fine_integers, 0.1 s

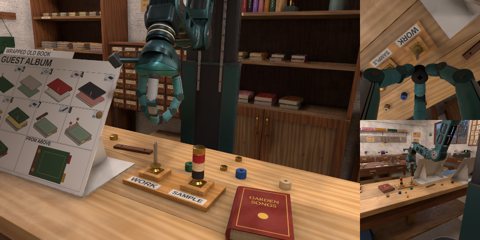R 520 -11 154, -2 -3 -100, -99 -14 2, 20, tips 0 -19 151, 16 9 152, -16 9 152. Base. Camera 1108 205 320, -93 -26 -27, -27 96 3
51973,-1058,15428,23412,-20416,113,2040,0,-1885,15138,1561,901,15180,-1612,931,15188,0,0,0

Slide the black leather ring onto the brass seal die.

52498,-766,14703,23022,-20676,-333,569,0,-901,14677,368,5,14558,-314,-68,14472,20,0,1
